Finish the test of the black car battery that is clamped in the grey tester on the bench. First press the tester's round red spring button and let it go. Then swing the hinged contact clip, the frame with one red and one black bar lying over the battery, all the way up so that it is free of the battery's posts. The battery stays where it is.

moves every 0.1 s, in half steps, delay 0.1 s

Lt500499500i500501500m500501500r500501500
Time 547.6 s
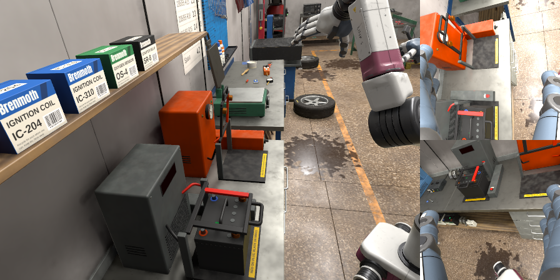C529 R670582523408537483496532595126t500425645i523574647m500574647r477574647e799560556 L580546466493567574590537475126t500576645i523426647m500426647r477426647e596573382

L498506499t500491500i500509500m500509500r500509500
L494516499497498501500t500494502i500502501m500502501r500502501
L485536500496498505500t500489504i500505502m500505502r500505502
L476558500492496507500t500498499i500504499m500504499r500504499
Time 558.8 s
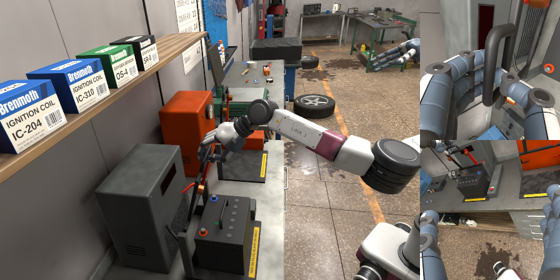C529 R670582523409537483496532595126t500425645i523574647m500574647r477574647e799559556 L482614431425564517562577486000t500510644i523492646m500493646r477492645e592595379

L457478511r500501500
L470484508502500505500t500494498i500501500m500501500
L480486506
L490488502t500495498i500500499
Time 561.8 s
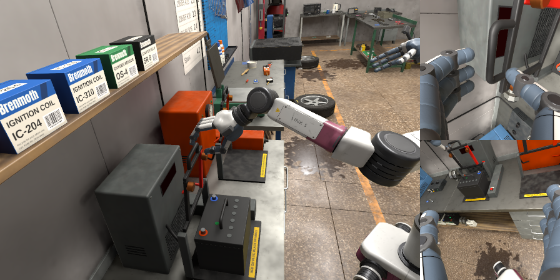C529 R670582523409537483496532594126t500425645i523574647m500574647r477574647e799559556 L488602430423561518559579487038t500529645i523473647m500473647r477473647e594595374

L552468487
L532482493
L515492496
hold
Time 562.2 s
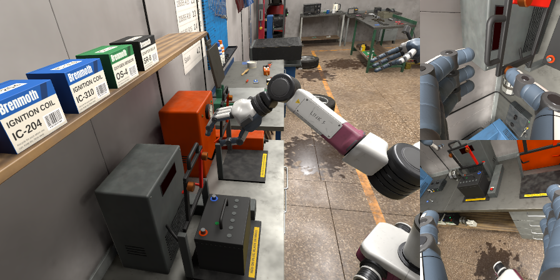C529 R670582523409537483496532594126t500425645i523574647m500574647r477574647e799559556 L498596427423561518559579487038t500529645i523473647m500473647r477473647e596598371

hold
hold
hold
hold
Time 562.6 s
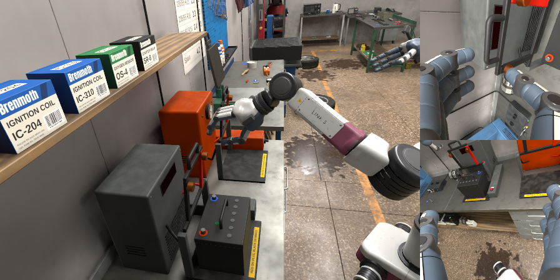C529 R670582523408537483496532595126t500425645i523574647m500574647r477574647e799559556 L498596427423561518560579486038t500529645i523473647m500473647r477473647e596598371

hold
hold
hold
hold
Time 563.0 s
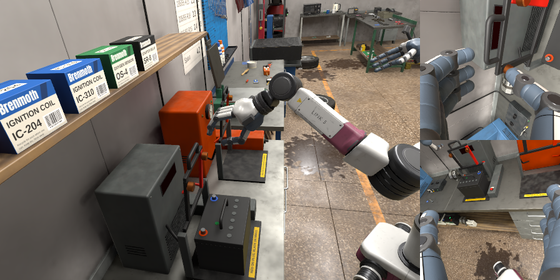C529 R670582523408537483496532595126t500425645i523574647m500574647r477574647e799559556 L498596427423561518560579486038t500529645i523473647m500473647r477473647e596598371

hold
hold
hold
hold
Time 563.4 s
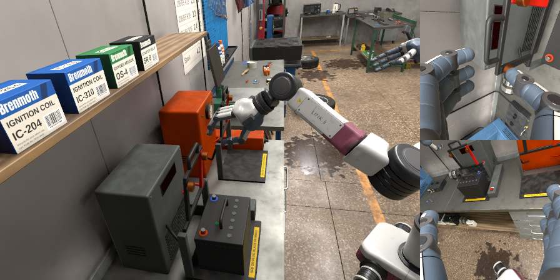C529 R670582523408537483496532595126t500425645i523574647m500574647r477574647e799559556 L498596427423561518560579486038t500529645i523473647m500473647r477473647e596598371

done
